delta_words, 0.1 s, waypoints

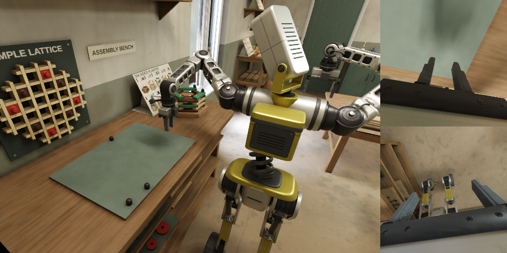R 661 337 980, 0 100 0, 88 0 -47, 110. L -90 514 898, 1 100 1, 43 -1 90, 36. Base. Camera 632, 2 49 87, 100 -3 0

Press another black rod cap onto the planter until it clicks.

R right 0 tipaway 0 L left 1 down 26 near 109 ccw 18 B500500500
